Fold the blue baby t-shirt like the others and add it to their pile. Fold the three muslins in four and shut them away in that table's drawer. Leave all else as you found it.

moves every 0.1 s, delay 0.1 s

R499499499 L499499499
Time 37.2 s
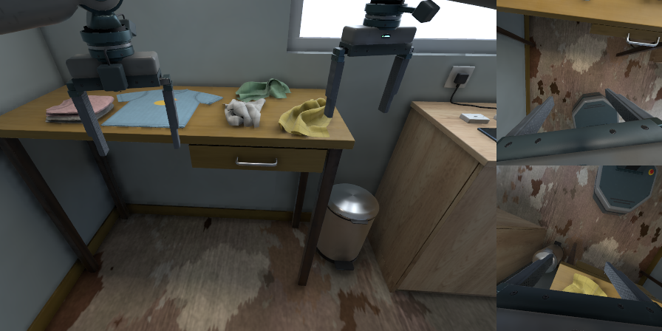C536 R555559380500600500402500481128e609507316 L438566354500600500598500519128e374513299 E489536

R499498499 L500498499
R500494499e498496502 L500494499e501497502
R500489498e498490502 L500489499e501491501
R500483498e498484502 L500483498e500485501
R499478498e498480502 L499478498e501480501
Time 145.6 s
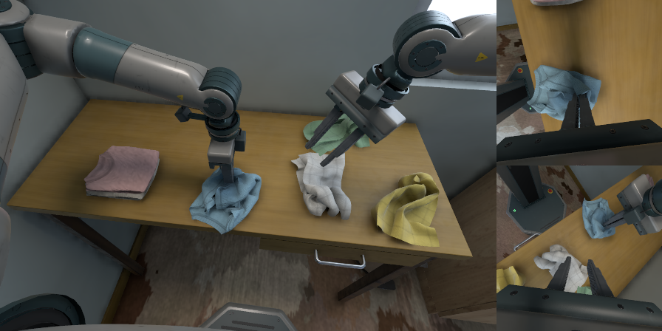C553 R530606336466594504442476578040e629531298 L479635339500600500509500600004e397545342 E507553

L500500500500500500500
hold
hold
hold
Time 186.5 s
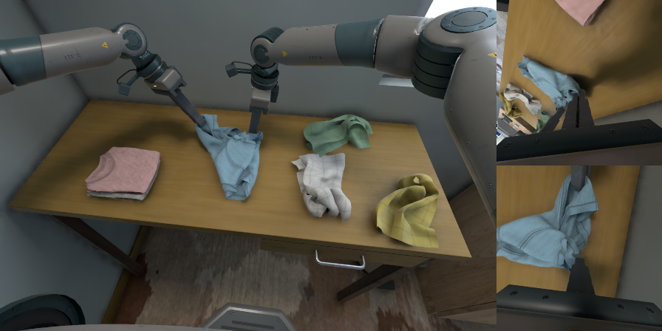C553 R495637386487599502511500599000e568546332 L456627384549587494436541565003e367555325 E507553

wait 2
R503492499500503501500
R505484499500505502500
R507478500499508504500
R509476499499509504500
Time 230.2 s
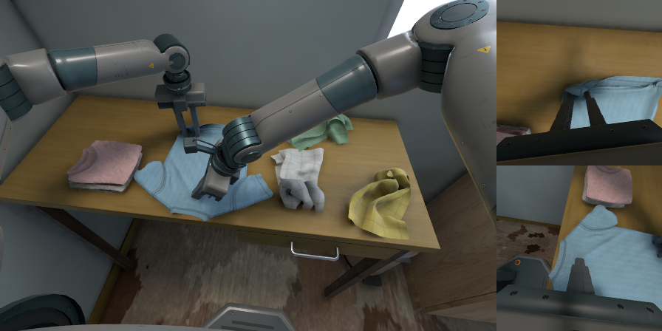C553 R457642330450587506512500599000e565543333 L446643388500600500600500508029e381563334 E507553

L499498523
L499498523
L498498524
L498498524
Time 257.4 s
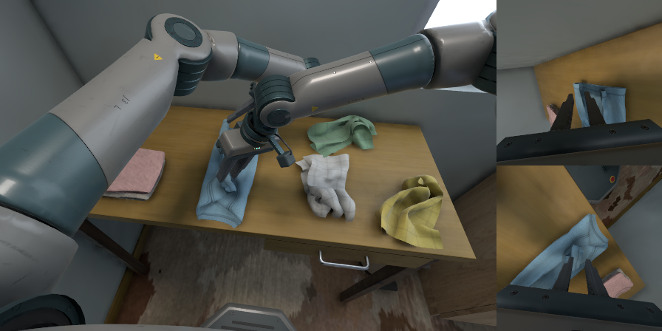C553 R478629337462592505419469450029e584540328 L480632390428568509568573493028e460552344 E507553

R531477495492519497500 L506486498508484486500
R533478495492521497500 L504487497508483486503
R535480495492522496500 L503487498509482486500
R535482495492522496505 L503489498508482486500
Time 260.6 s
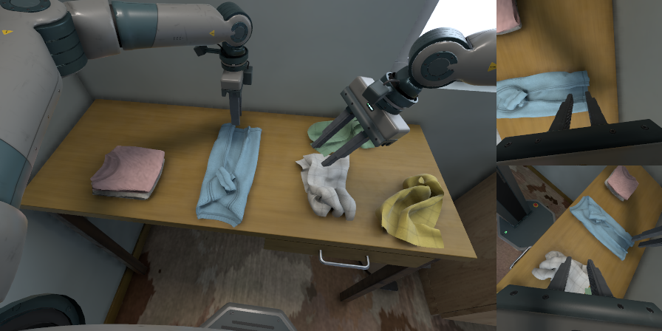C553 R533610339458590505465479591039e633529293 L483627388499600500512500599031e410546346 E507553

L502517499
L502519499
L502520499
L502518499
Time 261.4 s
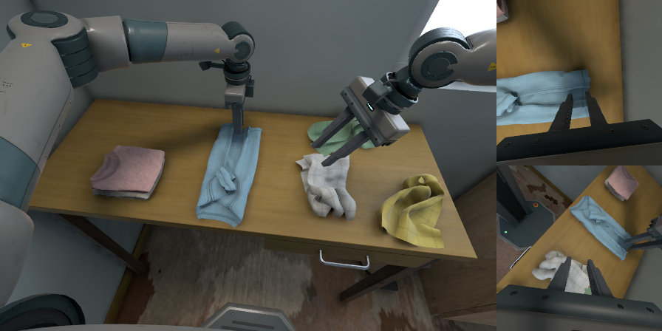C553 R533610339458590505465479591039e633529292 L484637388499600500512501599031e412552346 E507553

L499502498
L499505499
L499508499
L500509499
L500510499
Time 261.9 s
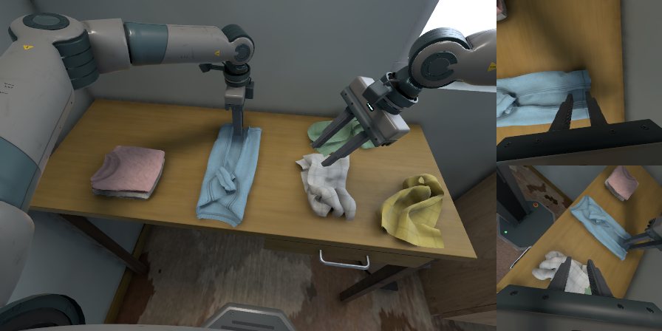C553 R533610339458590505465479591039e633529293 L484638388499600499512501599031e412553346 E507553

L499510499
L499509499
L499507499
L499505499
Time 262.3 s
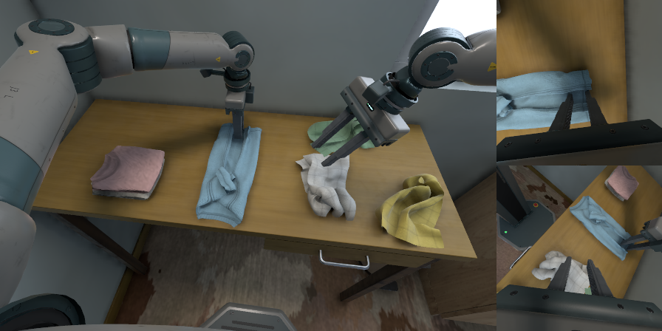C553 R533610339458590505465479591039e633529293 L484642388499600500512501599031e412555346 E507553

L499502499500500500495
L499501498
L499501496500500500494
L499501495
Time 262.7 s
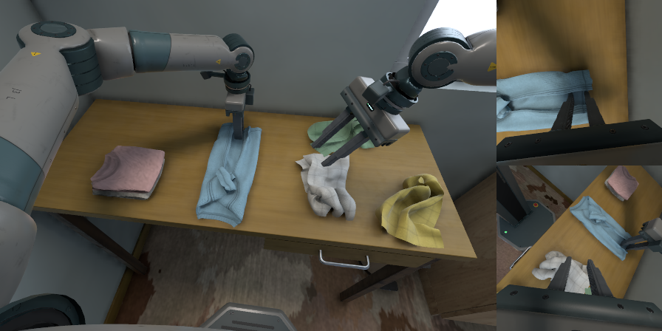C553 R533610339458590505465479591039e633529293 L484643388499600500512500599026e412556347 E507553

L499501495500500500495
L499501495
L498501495500500500495
L498501494
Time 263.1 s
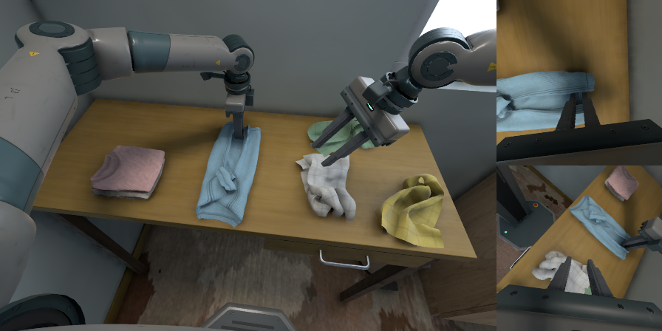C553 R533610339458590505465479591039e633529293 L484643387499600500512500599016e412555346 E507553

L498501494500500500495
L498500494499500500495
L498500494
hold
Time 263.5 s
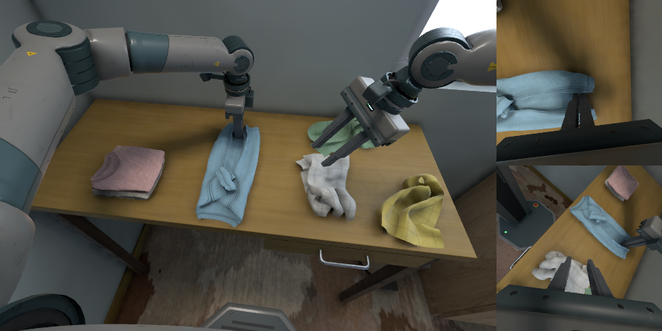C553 R533610339458590505465479591039e633529293 L484643386499600500512500599004e411555346 E507553

L499501496500500500500
hold
hold
hold
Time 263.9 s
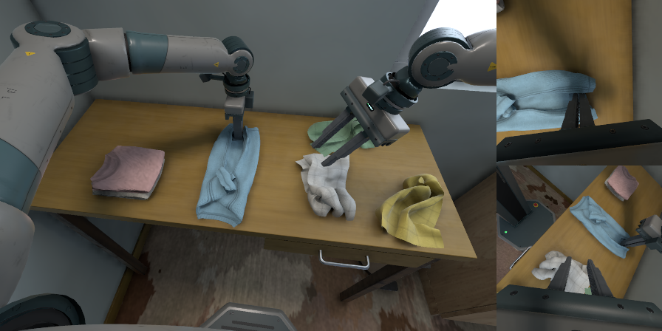C553 R533610339458590505465479591039e633529293 L484643385499600500512500599004e411555346 E507553

L498496497
L498491496
L498485495
L499481495
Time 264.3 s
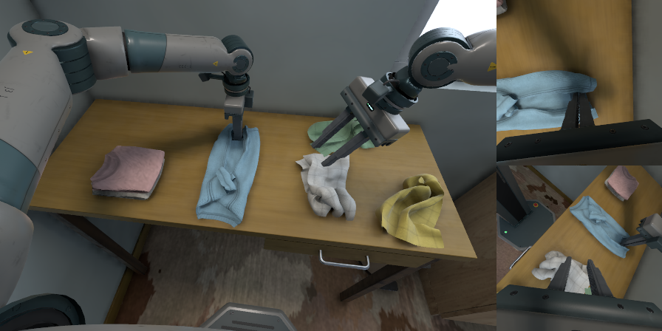C553 R533610339458590505465479591039e633529293 L483642384499600500512500599004e410555346 E507553

L499479495
L499479495
L499481495
L499484495
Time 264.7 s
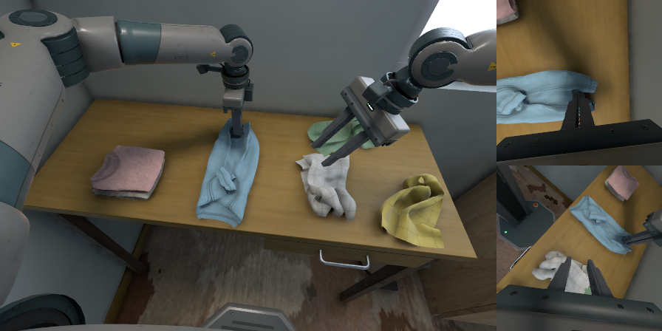C553 R533610339458590505465479591039e633529293 L483635383500600500512500599004e409551346 E507553

hold
L499494498
hold
hold
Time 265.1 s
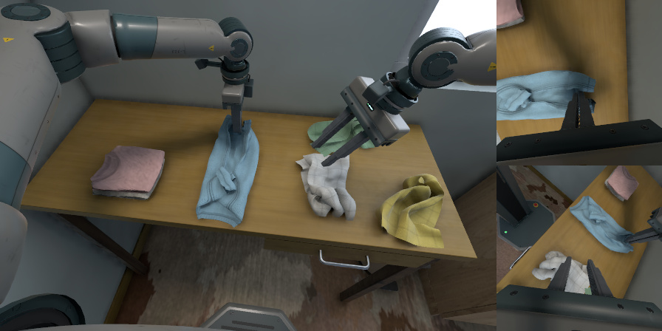C553 R533610339458590505465479591039e633529293 L483632382499600500512500599004e408549346 E507553

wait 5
L499496497501500500500
L499492494502500500500
L498487491503500499500e493491498
L498484489504500499500e491486497
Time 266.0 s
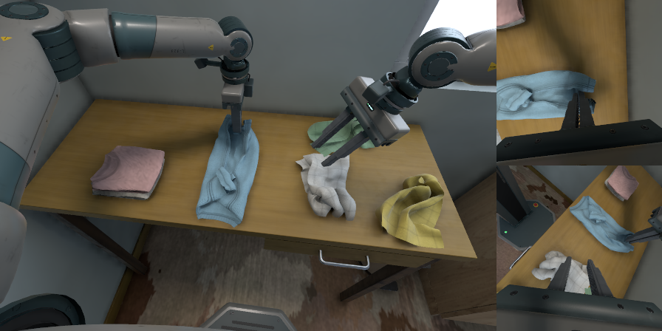C553 R533610339458590505465479591039e633529292 L483631381499600501512499599004e407548345 E507553

L497482486505500499500e491485497
L497480484506500499500e488488496
L497481482506500499500e489488496
L497481481506500499500e490489496
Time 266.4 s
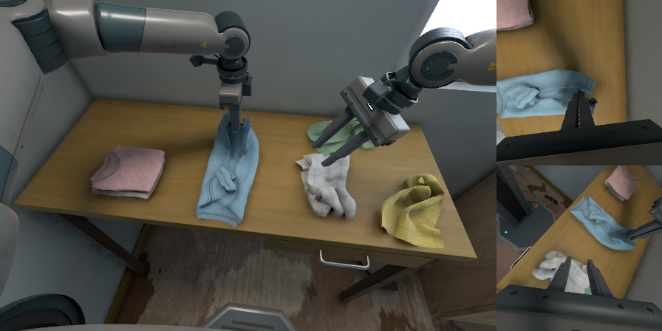C553 R533610339458590505465479591039e633529293 L482625377500600506512494599004e403543344 E507553

L497482479507500499500
L496483478508500499500
L496484477509500499500
L496485477509500499500
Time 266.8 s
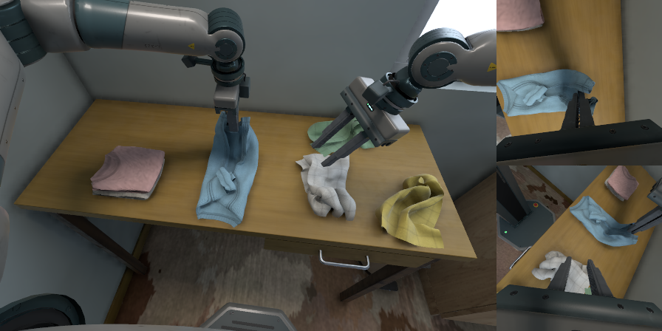C553 R533610339458590505465479591039e633529293 L482619371502599515512485598004e398539342 E507553

L496488476508500499500
L497491476508500499500
L496494475507500499500
L496496475506500499500
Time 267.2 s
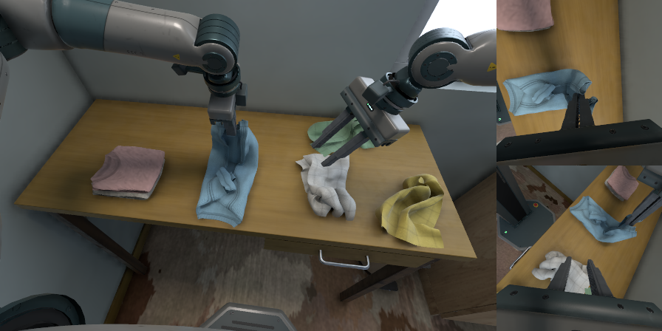C553 R533610339458590505465479591039e633529293 L481615363503597525512474596004e395536341 E507553

L495497474505500500500
L496498474505500500500e500497500
L496499475504500500500e501497500
L496499476504500499500e501499500
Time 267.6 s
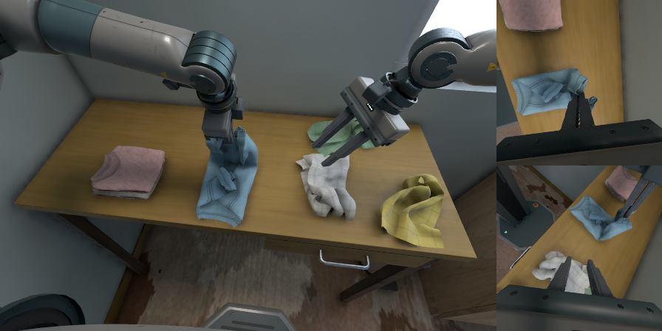C553 R533610339458590505465479591039e633529293 L479614355503595532512467594004e394535340 E507553

L496500480503500500500e501501501
L497499484502500500500e501501501
L498500490501500500500e503499500
Le501500500
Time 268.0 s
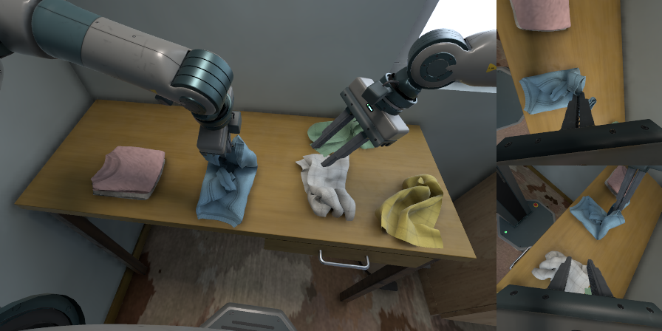C553 R533610339458590505465479591039e633529293 L478615348504593536512463592004e394535340 E507553

hold
hold
hold
hold
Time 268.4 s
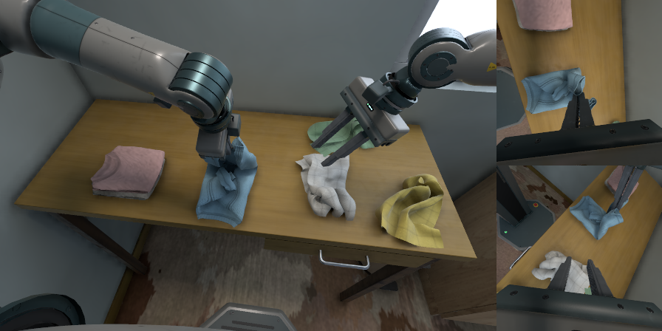C553 R533610339458590505465479591039e633529293 L478615347504593537511463592004e395534340 E507553

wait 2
L499500494
L498502488498500500500
L497504481496500500500
L496507477495500501500
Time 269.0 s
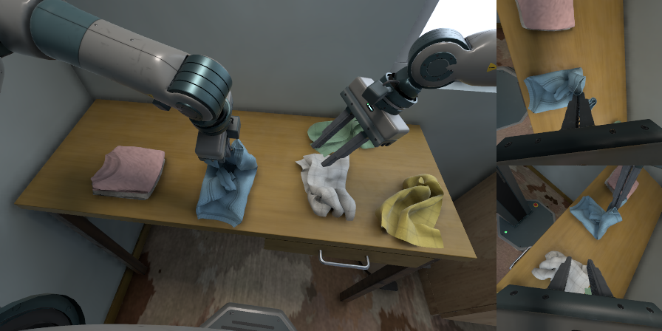C553 R533610339458590505465479591039e633529293 L478615345504593535511464593004e395534340 E507553

L495509475494500501500
L495511474494500501500
L495513474493500501500
L495515474493500501500e500509502
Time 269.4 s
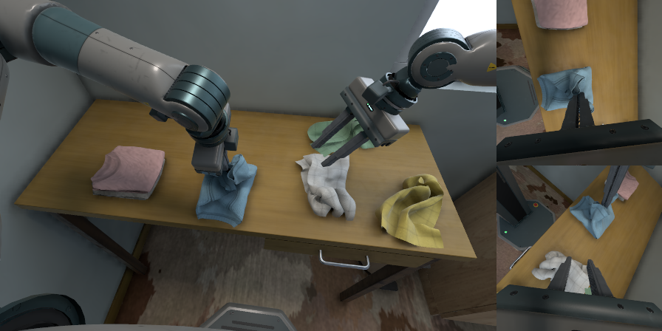C553 R533610339458590505465479591039e633529293 L476618336503596529512471595004e395536341 E507553

L495517476493500501500
L496519477493500501500
L496521479492500501500
L496523481492500501500
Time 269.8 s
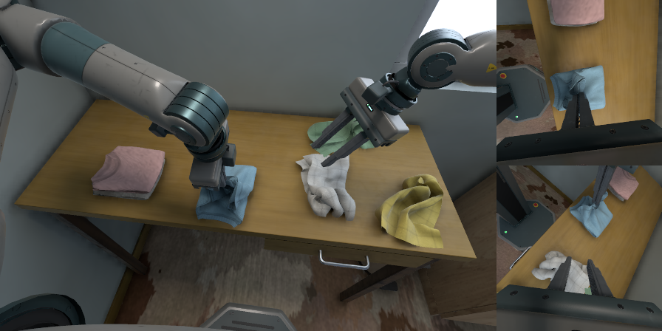C553 R533610339458590505465479591039e633529293 L475625329502598521512479597004e395540341 E507553

L496524484493500501500
L497524487494500500500
L498521490495500500500
L498517493496500500500
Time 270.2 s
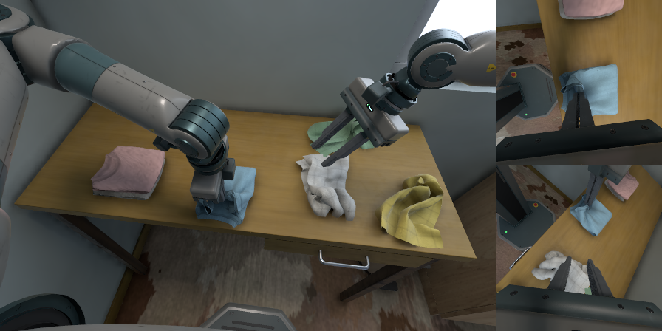C553 R533610339458590505465479591039e633529293 L474633323501599513512487598004e395547342 E507553

L499510495
hold
hold
hold
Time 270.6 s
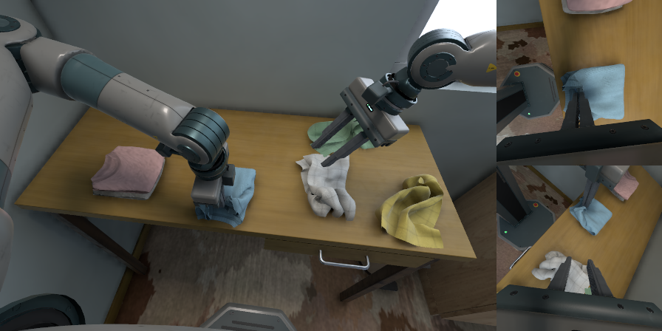C553 R533610339458590505465479591039e633529293 L474637322501599510512490599004e395551342 E507553

hold
L499499499500500500519
L499498499
L499497500
L500496499500500500503
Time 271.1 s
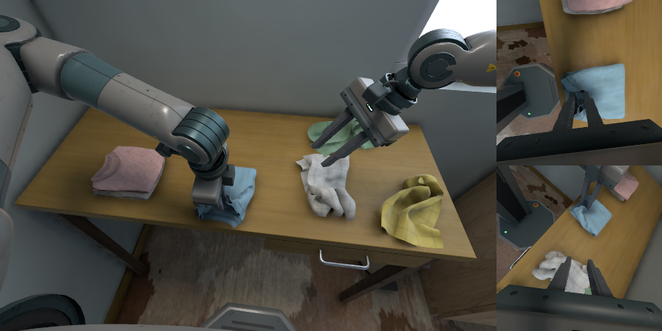C553 R533610339458590505465479591039e633529293 L474637322501599510512490599023e395551342 E507553

Re499500501 L500492496e501492500
L499487493499500500505e500487500
L499481492497500500500
L499477495496500501505
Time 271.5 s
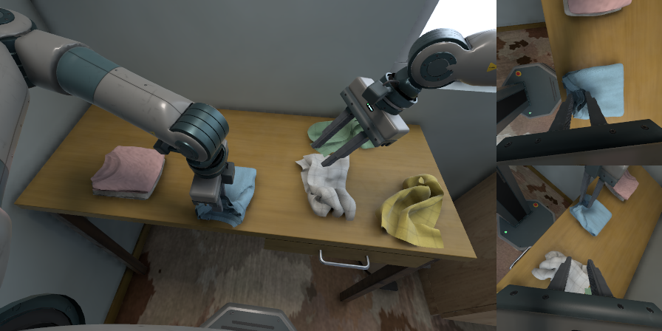C553 R533610339458590505465479591039e633529293 L473634321501600509512491599031e395549342 E507553

L501475504495500501500
L502475514495500501504
L504478523495500500500
L505482529495500500500
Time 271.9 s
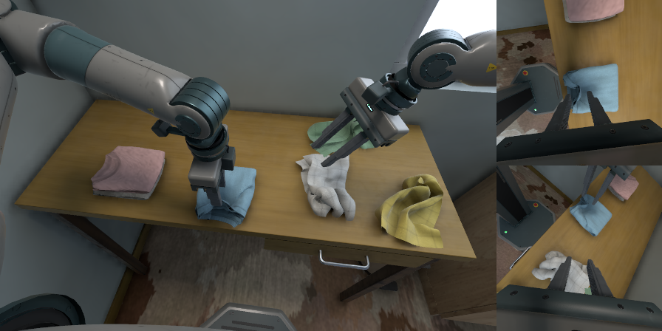C553 R533610339458590505465479591039e633529293 L474626323500600504512496599040e394543341 E507553

L505489531
L504494531498500500503
L504499530
L504501530
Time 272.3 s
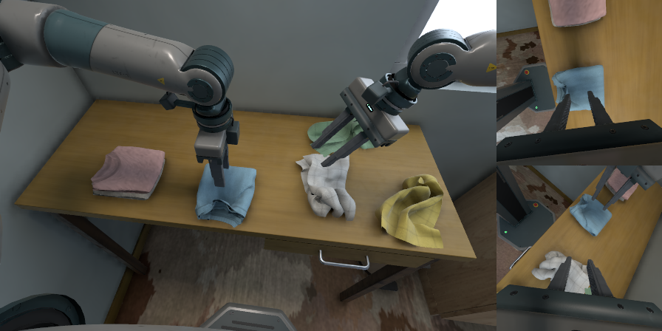C553 R533610339458590505465479591039e633529293 L476622334500600499512501599043e393540340 E507553

L504503531e506501502
L504504530
L503505526
L503504520
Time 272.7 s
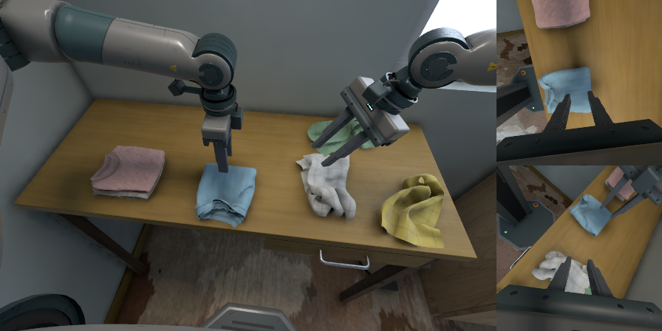C553 R533610339458590505465479591039e633528293 L477623345499600499512501599043e394540341 E507553

L502503512
hold
L500500502
hold
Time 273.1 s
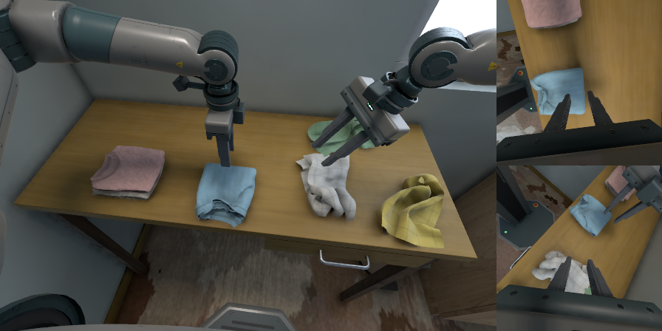C553 R533610339458590505465479591039e633528293 L478624349500600499512501599043e395541341 E507553

hold
L499499499
R499500500 L498499499
R497499500 L497499499 B500498500
R494499500 L495499500 B500495500
R492499500 L493499501 B499493500
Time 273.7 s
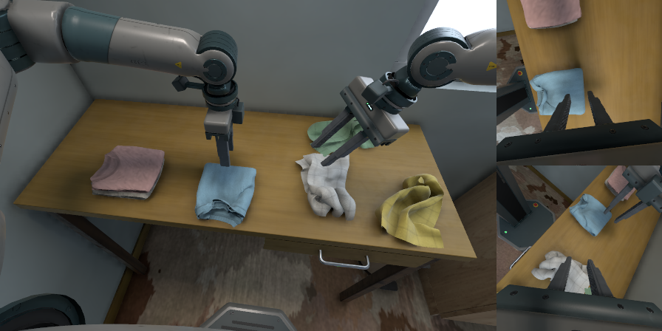C553 R533610339458591505465479591039e633529293 L478624349500600500512500599043e395541341 E507553

R491500501 L491499501 B499491500
R488499501 L488499501 B499489500
R486499502 L485499502 B499488500
R484499503 L483499503 B499487500
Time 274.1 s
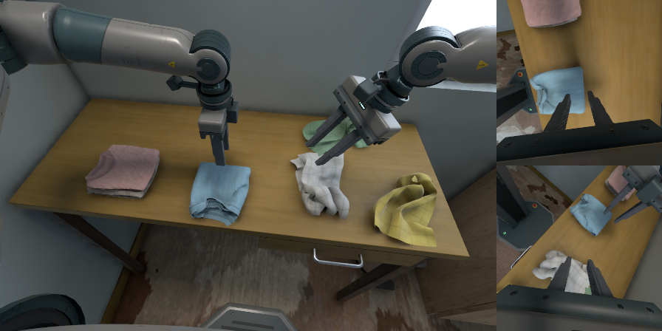C553 R529610340458591505465479591039e630528296 L474624350500600500512500599043e391542340 E507553

R482499503 L482499503 B498486500
R481499503 L481499503 B498485500
R481499502 L481499503 B499485500
R481499503 L481499503 B499485500
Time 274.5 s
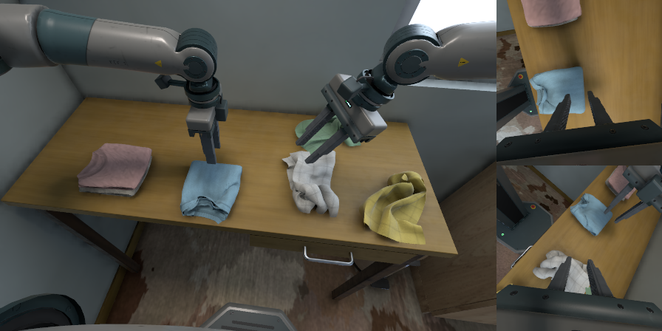C553 R524610341458591505465479591039e625528300 L468624351500600500512500599043e386542338 E507553

R481500504 L482500504 B498485500
R482499503 L482500503 B499486500
R483498502 L484499502 B499487500
R485499502e487497511 L485499502e490498493 B499489500
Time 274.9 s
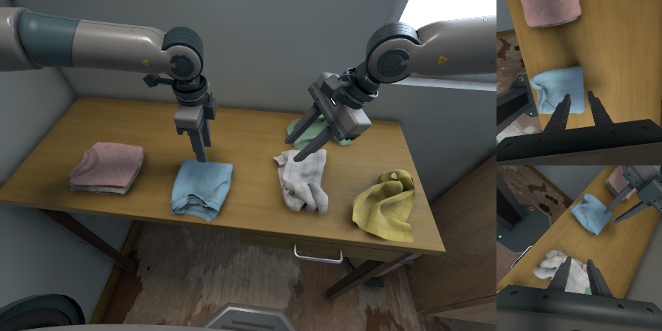C553 R517610342458591505465479591039e620527305 L462624353500600500512500599043e380542335 E507553

R487499502 L487499502 B499491501
R490499501 L489499501 B499493500
R492499501 L492500500 B499495500
R495499500 L495499500 B500497500
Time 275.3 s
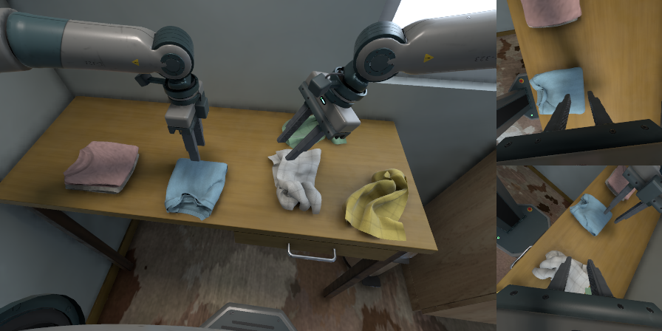C553 R513610343458591505465479591039e617526308 L458624354500600500512500599043e377542333 E507553

hold
hold
hold
hold
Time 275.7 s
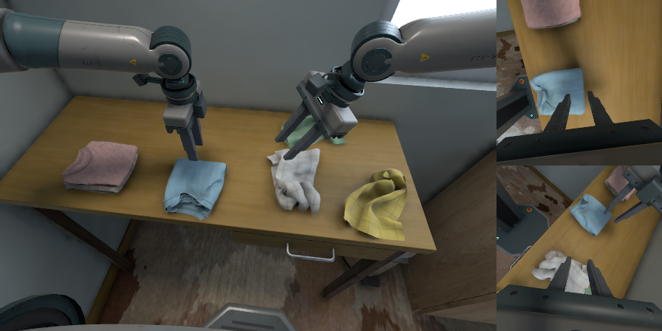C553 R512610343458591505465479591039e616526308 L457624354500600500512501599043e376542332 E507553

hold
hold
L500505500500501500497
L501511501500501500493
L501517501500502500500
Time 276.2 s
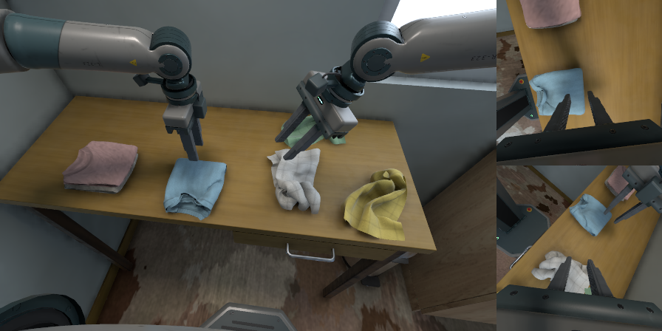C553 R512610343458591505465479591039e616526308 L457625354500600500513501599036e376542332 E507553

L501519502500502500497
L501520502
L501518502500502500500
L501512500
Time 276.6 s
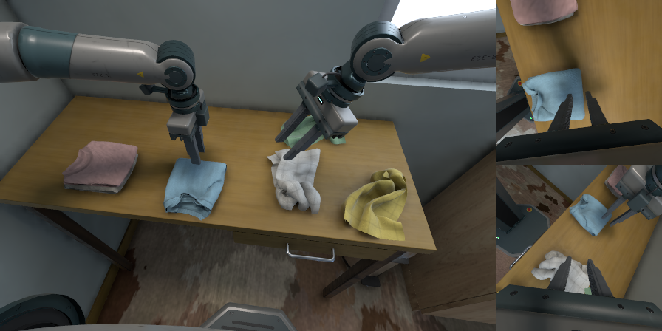C553 R512610343458591505465479591039e616526308 L457632355500600499515501599033e377546333 E507553

hold
L500501499501500500500
L500499499
hold
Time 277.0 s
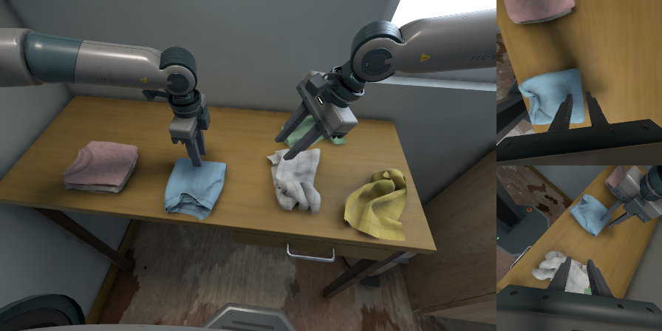C553 R512610343458591505465479591039e616526308 L457634355500600499516501599033e378548333 E507553

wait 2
L500502499
L500505499
L500508499
L500510499
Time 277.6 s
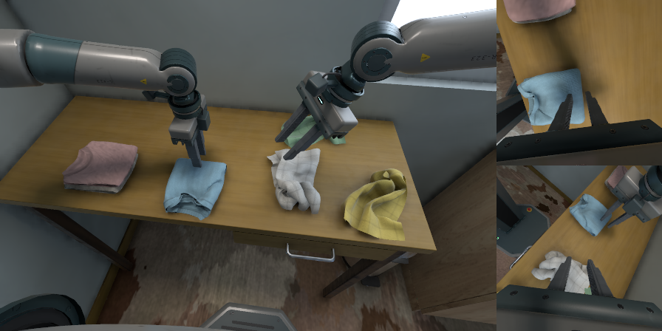C553 R512610343458591505465479591039e616526308 L457635355500600500516500599033e378548333 E507553

L500511499
L500511499
L500510499
L500509499
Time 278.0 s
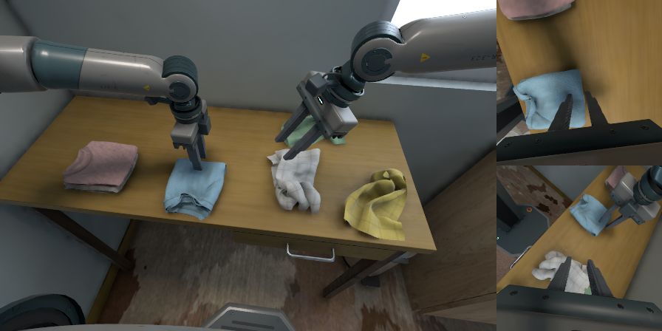C553 R512610343458591505465479591039e616526308 L457639355500600500516500599033e378551333 E507553

hold
L500503499500500500495
L500501498
L500500497500500500492
